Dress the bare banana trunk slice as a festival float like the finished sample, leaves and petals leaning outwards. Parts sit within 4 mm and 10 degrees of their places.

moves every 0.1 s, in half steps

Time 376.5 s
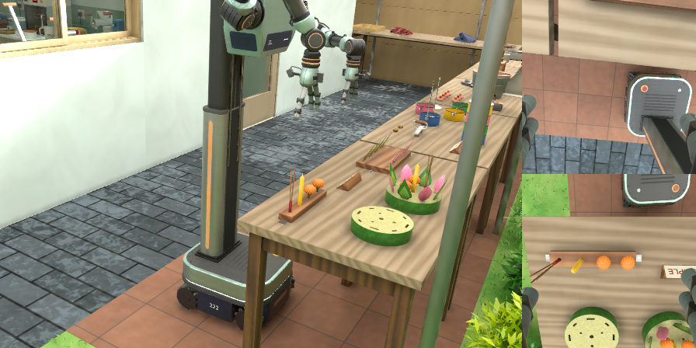C522 R546611674500600500547500588126t500425646i512574647m488574647e499488674 L611636836500600500453500412126t500575645i512426647m488426647e571573904

R498502501 L498502501t500499500i500501500m500501500
L501504497498500496500t500491500i500509500m500509500
L502506490495498489500t500488500i500512500m500512500
L505514478487496478500t500489500i500511500m500511500
L509522464479496466500t500492500i500511500m500511500
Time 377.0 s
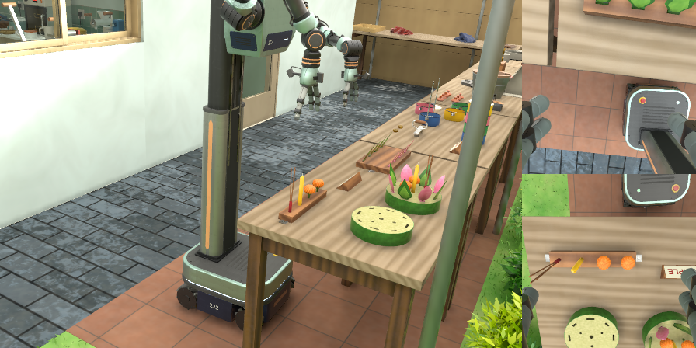C522 R546611674500600500547500588126t500425646i512574647m488574647e500488674 L612638832511599494454500411106t500562646i512439647m488439647e571570906

L511530454474494461500t500494500i500511500m500511500
L511534450474492461500t500494500i500511500m500511500
L510536457479492466500t500494500i500511500m500511500
L507532468484492472500t500493500i500511500m500511500
L504524480491494482500t500492500i500511500m500511500
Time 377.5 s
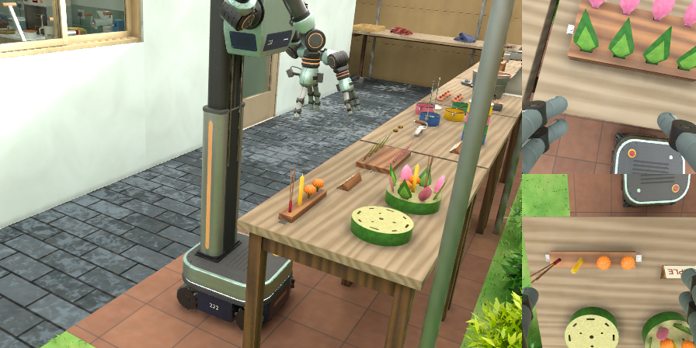C522 R546611674500600500547500588126t500425646i512574647m488574647e500488674 L615646822539589479460496409080t500553646i512456647m488456647e550590901

Lt500492500i500511500m500511500
Lt500491500i500511500m500511500
L501502502499500498500t500491500i500505500m500505500
L498502501t500491500i500504500m500504500
Lt500490500
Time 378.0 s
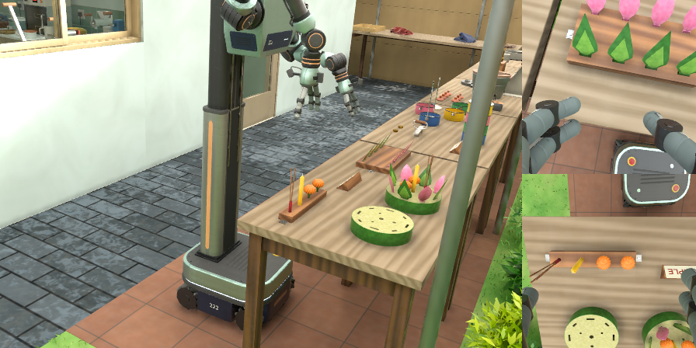C522 R546611674500600500547500588126t500425646i512574647m488574647e500488674 L616647821542588478460496408056t500539646i512467647m488467647e546593899

Lt500496499i500506499m500506499
Lt500498500i500501500m500501500
Lt500497500 B500499498
Lt500497500 B501494491
Li500499500m500499500 B502485478
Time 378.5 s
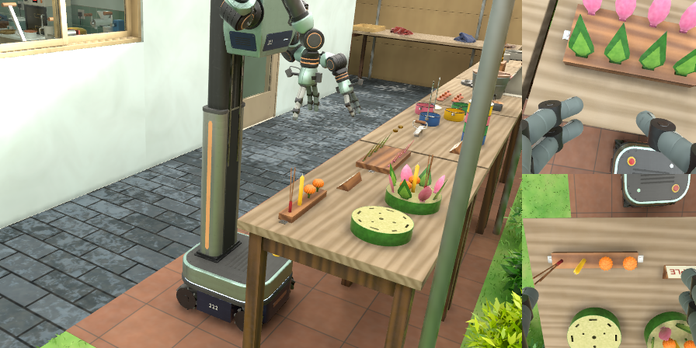C522 R544611673500600500549500587126t500425646i512574647m488574647e498488674 L616647818541588477458496409048t500534646i512468647m488468647e546593897

B503475465
B503466453
B503459443
B503453433
B504450428
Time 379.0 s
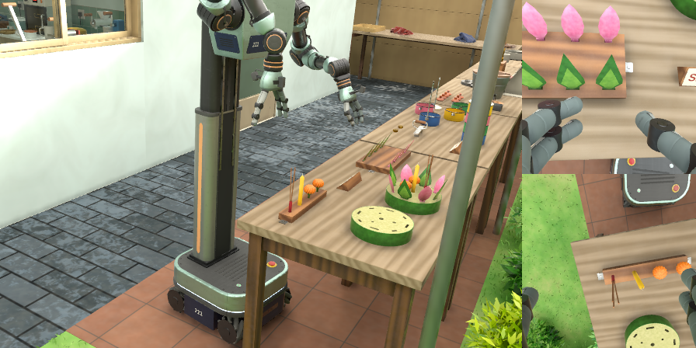C522 R510611647500600500565500576126t500425646i512574647m488574647e469488659 L609647776536588470442496419048t500533646i512468647m488468647e556593871

B504447423
B504444420
B503444420
B503446422
B503451428
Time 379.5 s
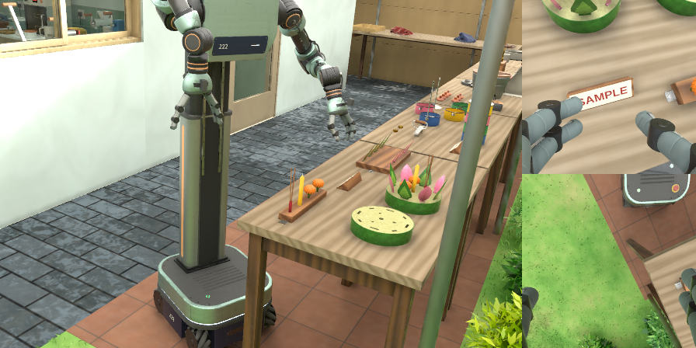C522 R455612624500600501583499555126t500425646i512574647m488574647e419488647 L586646719526588461421496439048t500533646i512468647m488468647e562594825

R498498505 L500500504500500500500 B503456437
B503462445
B503470456
B503478467
B502487480
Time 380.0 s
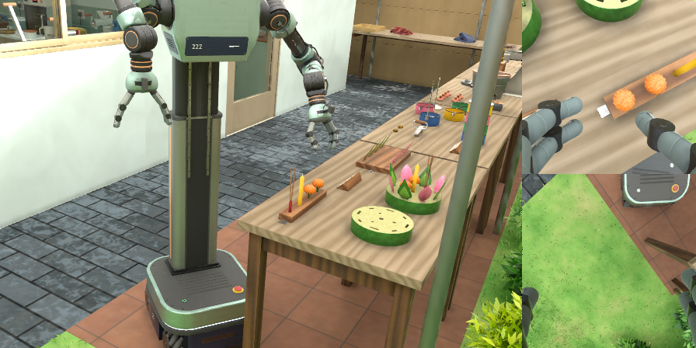C522 R420611618501600500591499541126t500425646i512574647m488574647e385488647 L566646691520588458412497452048t500533646i512468647m488468647e559594796

hold
hold
L504504505
hold
hold
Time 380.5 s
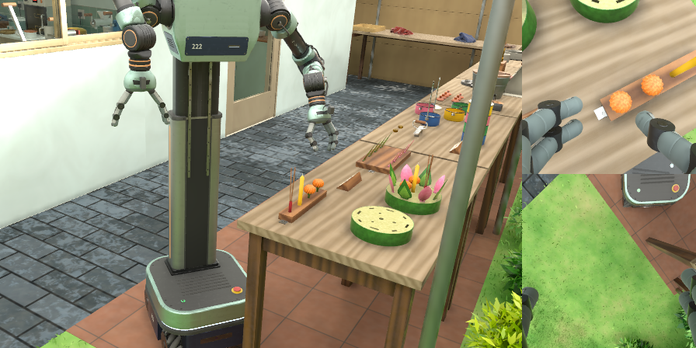C522 R420611619500600500592500540126t500425646i512574647m488574647e383488647 L566647690519588457412496453048t500533646i512468647m488468647e558594794

L496500500
hold
hold
L497518499493498495500
L491536495486496489500
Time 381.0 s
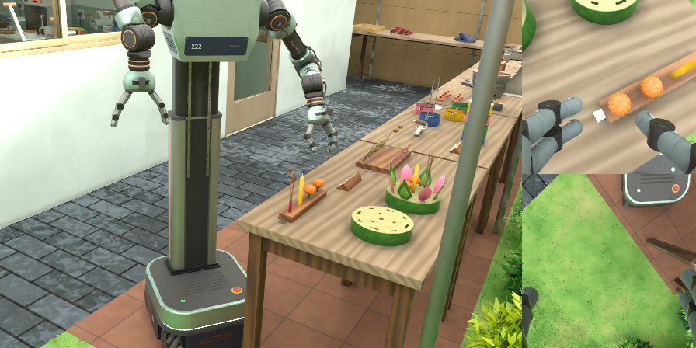C522 R420611618500600500592500540126t500425646i512574647m488574647e383488647 L565649690521587455412497452048t500533646i512468647m488468647e556595795

L482558491480494487500
L480572485480496485500
L480570487484498486500
L484560490490500489500
L490538494495502494500
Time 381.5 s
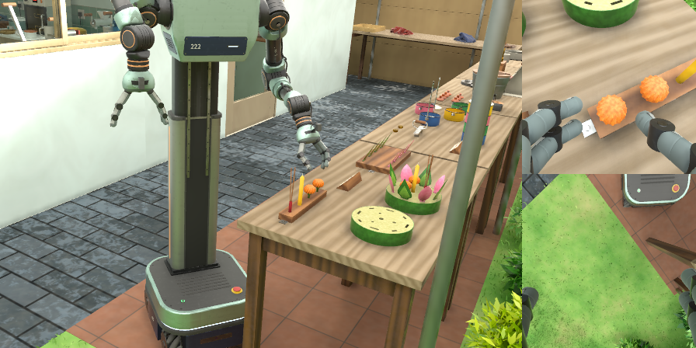C522 R420611618500600500592500540126t500425646i512574647m488574647e383488647 L561664686531577445413500451048t500533646i512468647m488468647e523608795

hold
hold
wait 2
L500502500
hold
L498510496
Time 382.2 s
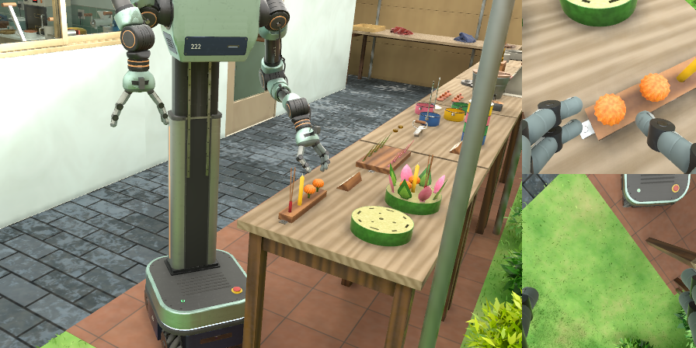C522 R420611618500600500592500540126t500425646i512574647m488574647e383488647 L561665686531577444413500451048t500533646i512468647m488468647e520609794

L498520492500502500500
L501530488
L506536486
L508538485
L508538485
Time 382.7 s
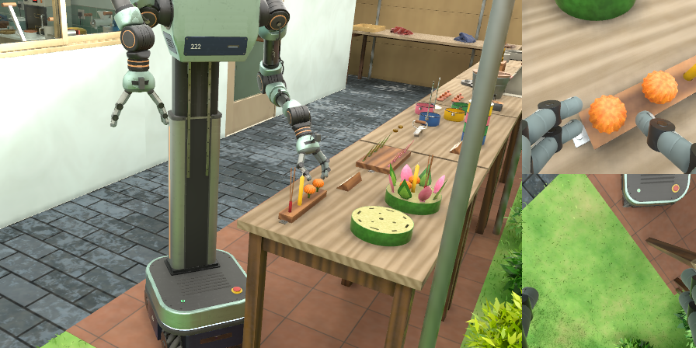C522 R420611618500600500592500540126t500425646i512574647m488574647e383488647 L562673683531577444412500452048t500533646i512468647m488468647e518612789

L507530488
L505520493
L503510496
hold
hold
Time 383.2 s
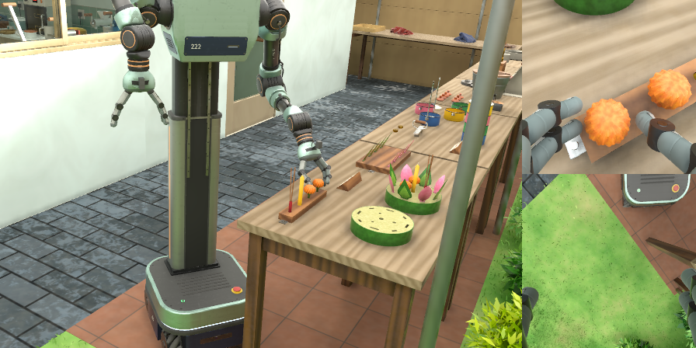C522 R420611618500600500592500540126t500425646i512574647m488574647e383488647 L563677680531577444412500452048t500533646i512468647m488468647e518614785

hold
hold
hold
L500502504
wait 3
Lt500495500i500505500m500505500
hold
Lt500495500i500505500m500505500
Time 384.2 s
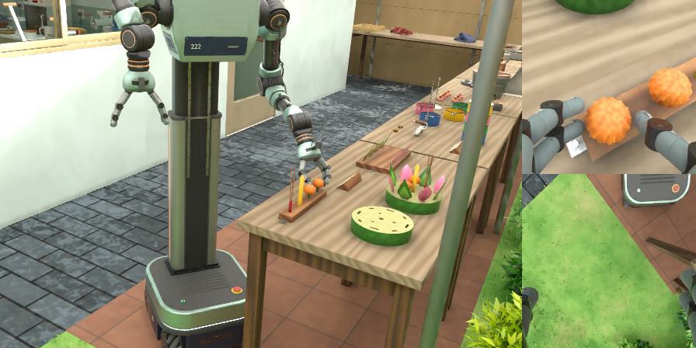C522 R420611618500600500592500540126t500425646i512574647m488574647e383488647 L563677681531577444412500452042t500530646i512471647m488471647e518614786

Lt500495500i500506500m500506500
Lt500494500i500506500m500506500
Lt500494500i500506500m500506500
Lt500498499i500501499m500501499
Lt500496499i500503499m500503499
hold
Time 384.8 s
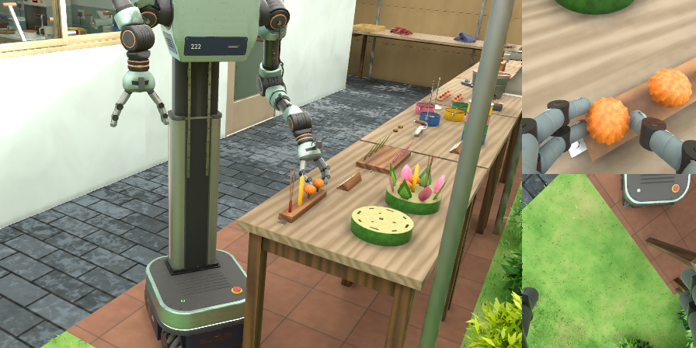C522 R420611618500600500592500540126t500425646i512574647m488574647e383488647 L563677681531577444412500452032t500525646i512476647m488476647e518614786

Lt500495499i500504499m500504499
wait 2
L498490501
L498478501
L501470502
L503466496
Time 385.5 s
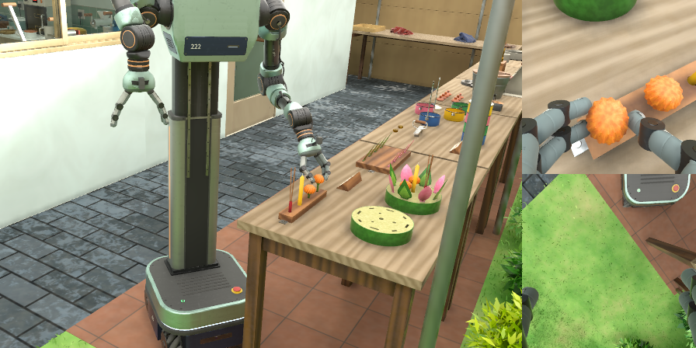C522 R420611618500600500592500540126t500425646i512574647m488574647e383488647 L563672681531577444412500452031t500524646i512476647m488477646e519613787

L509460478
L519454453501498497500
L534454423
L545458400501496497500
L555466389
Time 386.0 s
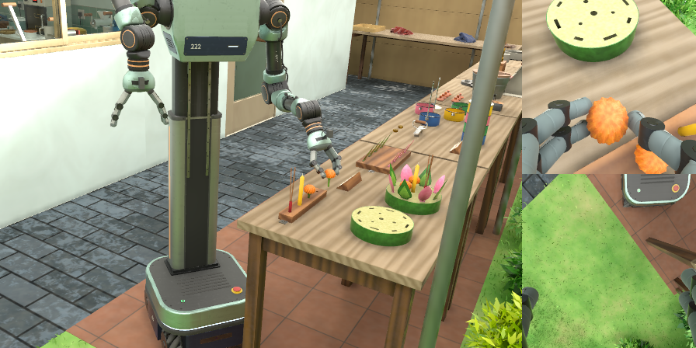C522 R420611618500600500592500540126t500425646i512574647m488574647e383488647 L571661663533576445413502450030t500524646i512476647m488477646e523618773

L557474388
L562478385
L561484388
L562490390498498501500
L563494391
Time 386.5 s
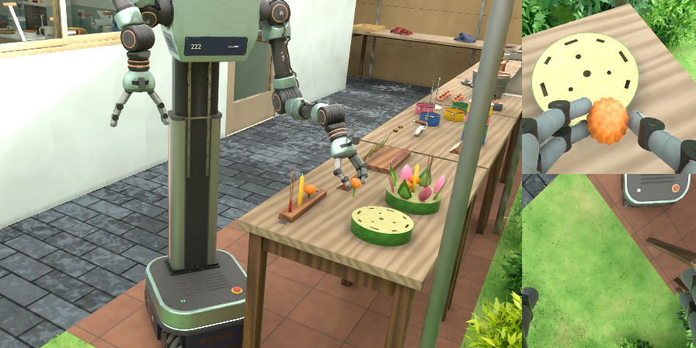C522 R420611618500600500592500540126t500425646i512574647m488574647e383488647 L587657633533577445414501449030t500524646i512477646m488477646e534619741

L563504396498500501500
L560512404498502501500
L543522432499502503500
L524526464
L510520488
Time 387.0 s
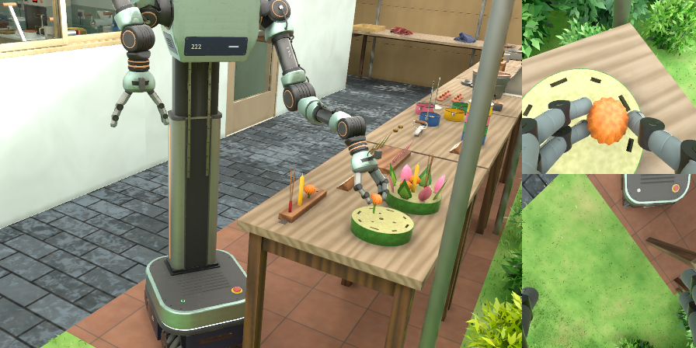C522 R420611618500600500592500540126t500425646i512574647m488574647e383488647 L599661615532577445413500450030t500524646i512477646m488477646e543610718

L502506499497500499500
hold
hold
L501510502502500499500
L501518502
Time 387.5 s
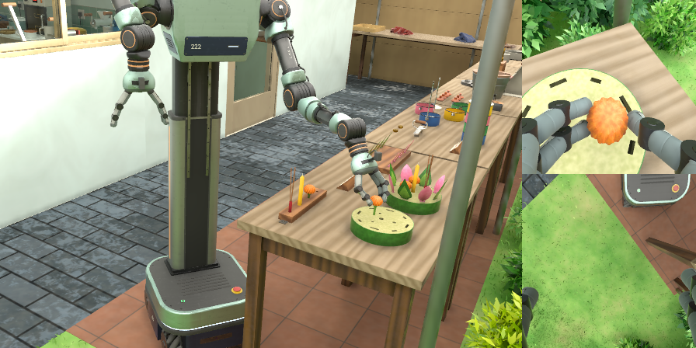C522 R420611618500600500592500540126t500425646i512574647m488574647e383488647 L599662614532577445413500450030t500524646i512477646m488477646e543609717

L499522503
L499524503
L499522503
L499516503
L499514503
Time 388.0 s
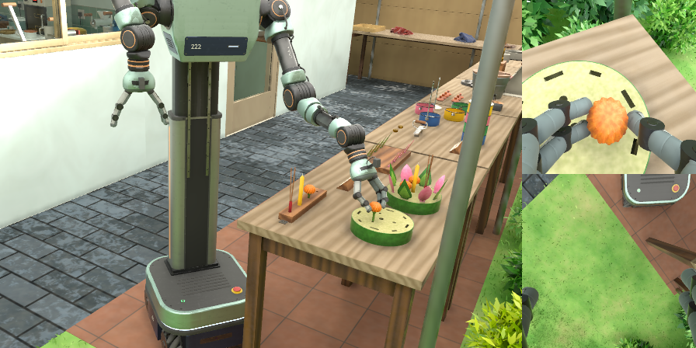C522 R420611618500600500592500540126t500425646i512574647m488574647e383488647 L599668615532577445413500450030t500524646i512477646m488477646e543609716

L501514502
L500516500
L499520503
L499518503502500499500
L499514503
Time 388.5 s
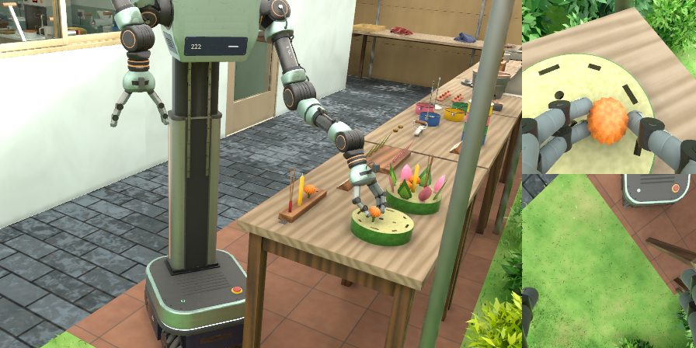C522 R420611618500600500592500540126t500425646i512574647m488574647e383488647 L599672615532577445413501450030t500524646i512477646m488477646e543608715

hold
L499504503
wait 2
Lt500498499i500502500m500501500
Lt500499500i500501500
Lt500501500i500499500m500499500
Lt500502500i500498500m500498500
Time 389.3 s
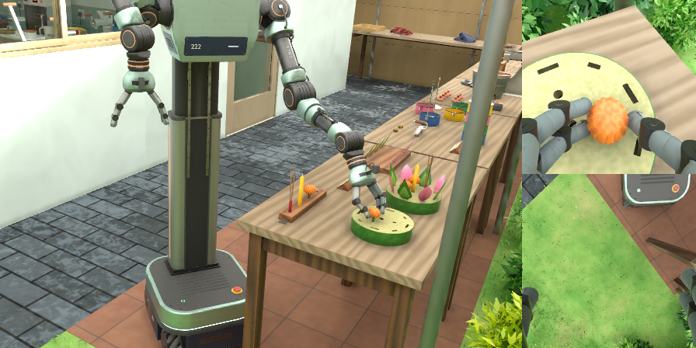C522 R420611618500600500592500540126t500425646i512574647m488574647e383488647 L599672615532577445413501450031t500525646i512476647m488477647e543608714

Lt500504500i500496500m500496500
Lt500505500i500495500m500495500
Lt500507500i500494500m500493500
Li500495500
hold
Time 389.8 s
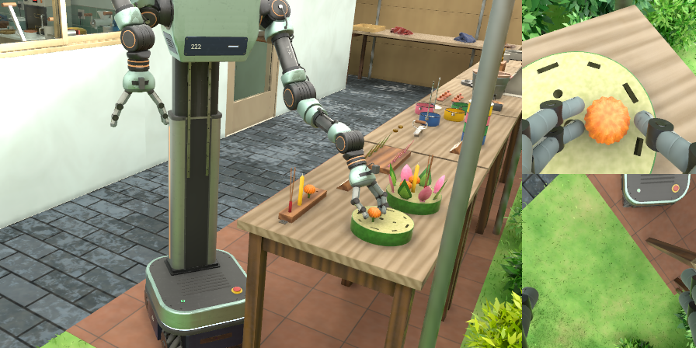C522 R420611618500600500592500540126t500425646i512574647m488574647e383488647 L599672615532577445413501450046t500532646i512469647m488469647e543608714

hold
L499498503m500499500
L495484509
L491466518
L486446527
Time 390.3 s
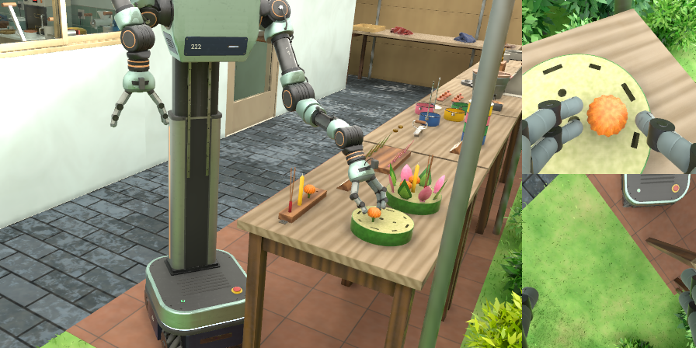C522 R420611618500600500592500540126t500425646i512574647m488574647e383488647 L598668617532577445413501450047t500533646i512468647m488468647e542610717

L481436534
L465442551500504500500
L447456570500508500500
L429474588501510497500
L418486600502512495500
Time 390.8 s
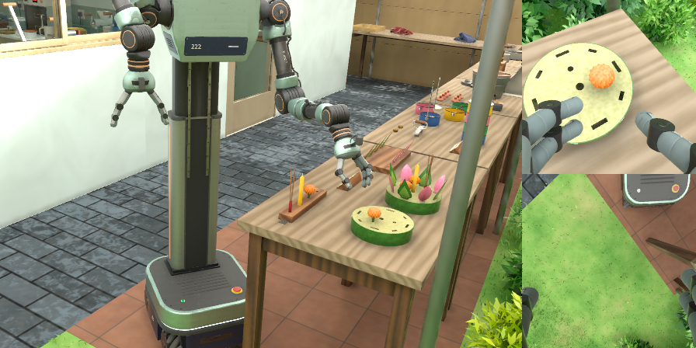C522 R420611618500600500592500540126t500425646i512574647m488574647e383488647 L585656634530577444411503455047t500533646i512468647m488468647e536618736

L412500607503512496500
L414506607501514497500
L414514607500516500500
L418520605498516501500
L421530599497518504500
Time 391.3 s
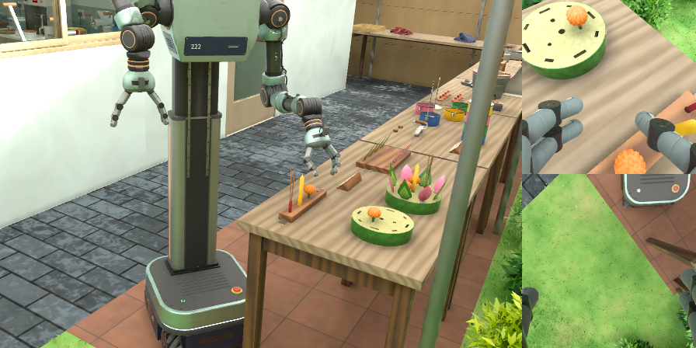C522 R420611618500600500592500540126t500425646i512574647m488574647e383488647 L563658660524577440406504467047t500533646i512468647m488468647e522620766

L428540591496520506500
L448542563497516508500
L473540536498510505500
L490526512
L497512504
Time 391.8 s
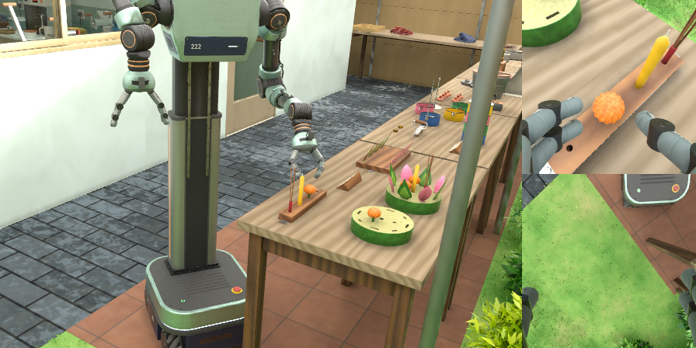C522 R420611618500600500592500540126t500425646i512574647m488574647e383488647 L553666672515576437403500477047t500533646i512468647m488468647e518615783

hold
hold
L500516491
L502534481503498501500
L504544476
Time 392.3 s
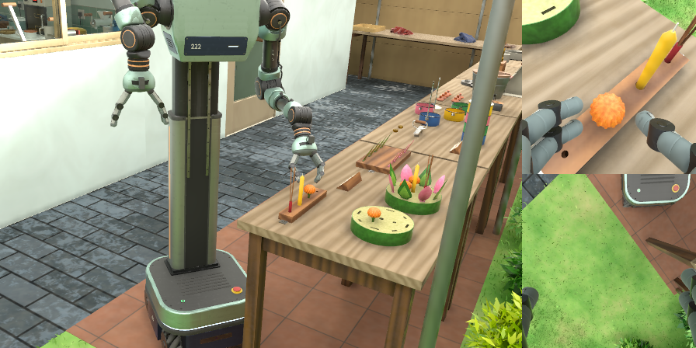C522 R420611618500600500592500540126t500425646i512574647m488574647e383488647 L553671669515577438403500476047t500533646i512468647m488468647e517616780

L505544478
L504536485
L503524492
L501510497
L500504500
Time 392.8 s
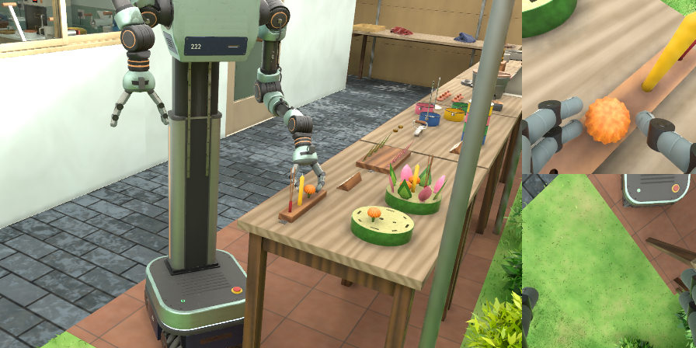C522 R420611618500600500592500540126t500425646i512574647m488574647e383488647 L554677666515577438403499476047t500533646i512468647m488468647e516618774

L500502500
hold
Lt500495500i500504500m500504500
Li500505500m500505500
Lt500495500i500505500m500505500
Lt500495500i500505500m500505500
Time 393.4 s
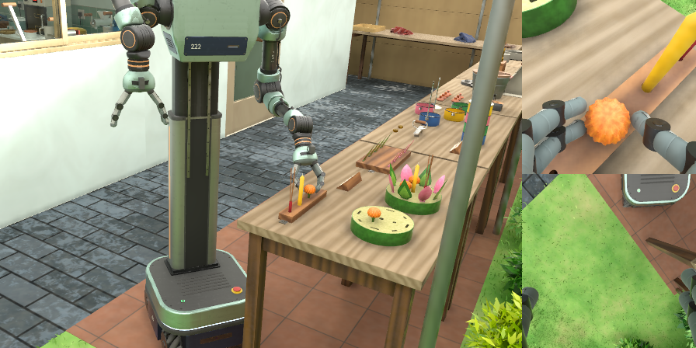C522 R420611618500600500592500540126t500425646i512574647m488574647e383488647 L554677666515577438403500476039t500529646i512472647m488472647e516618774

Lt500495500i500505500m500505500
Lt500495500i500505500m500505500
Lt500499500i500505500m500500499
Lt500496498i500502499m500502499
hold
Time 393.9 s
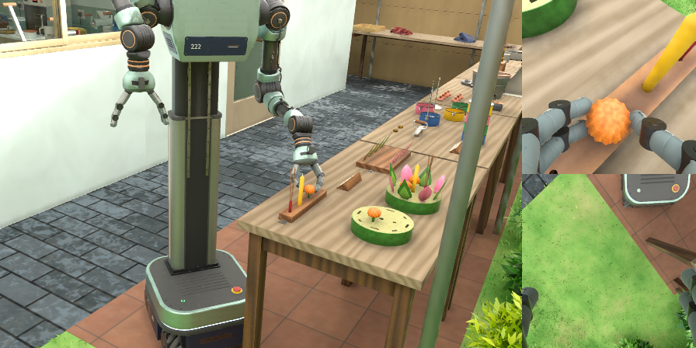C522 R420611618500600500592500540126t500425646i512574647m488574647e383488647 L554677666515577438403500476033t500526646i512477647m488475646e516618774

Lt500495499i500502499m500503500
hold
hold
hold
L499490503
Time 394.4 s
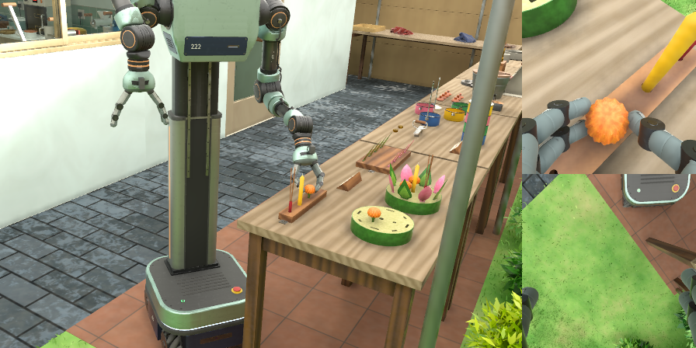C522 R420611618500600500592500540126t500425646i512574647m488574647e383488647 L554677666515577438403500476031t500524646i512476647m488475647e516618774

L499480503
L501472502
L502468499
L514462491499500498500
L531454481500500496500
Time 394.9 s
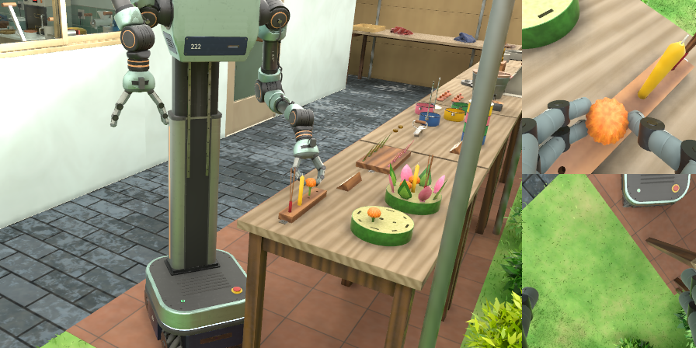C522 R420611618500600500592500540126t500425646i512574647m488574647e383488647 L555670665515577438403500476031t500524646i512476647m488476647e517618775

L559452460503498492500
L579458448505496488500
L595464438505496488500
L595472438505494488500
L596478437
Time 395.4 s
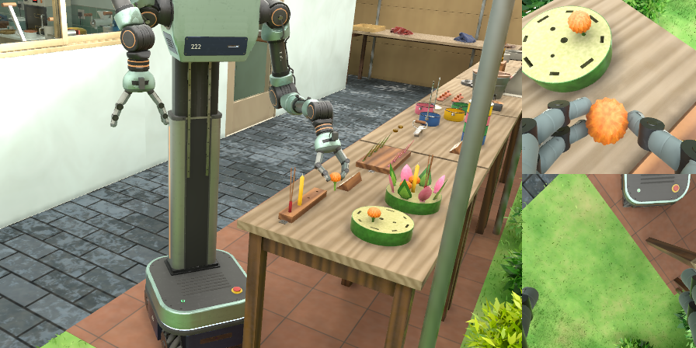C522 R420611618500600500592500540126t500425646i512574647m488574647e383488647 L575659652524578442404509473031t500524646i512476647m488476647e533619760

L593482439
L592488442499500503500
L592494442498500505500
L592506442494502510500
L585514447493504512500
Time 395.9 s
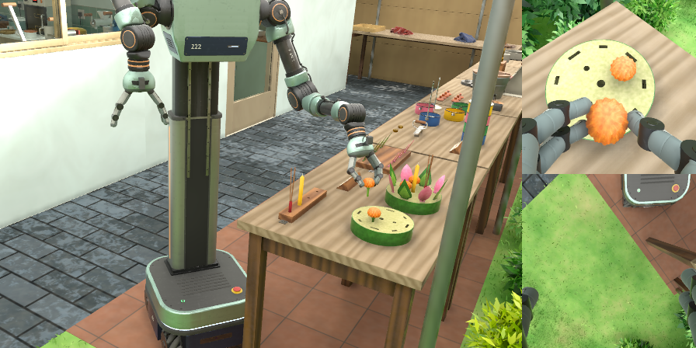C522 R420611618500600500592500540126t500425646i512574647m488574647e383488647 L599657636521578441404506473030t500524646i512476646m488476647e550613741

L560522464495504512500
L533524482496502506500i500503499m500504499
L509518496
L500506500
hold
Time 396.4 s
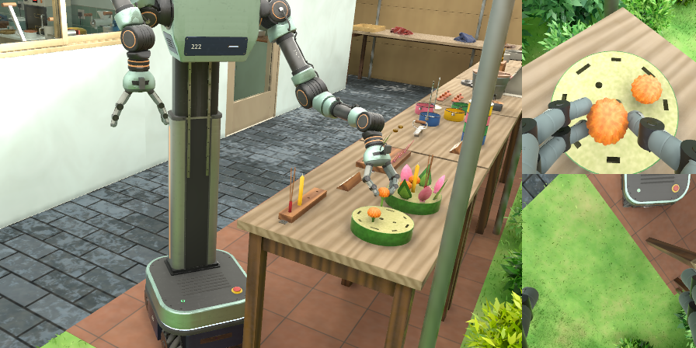C522 R420611618500600500592500540126t500425646i512574647m488574647e383488647 L608661631516577438403500475030t500524646i512477646m488476646e556609733

hold
L501508502
L501516502501502502500
L501522502
L501526502
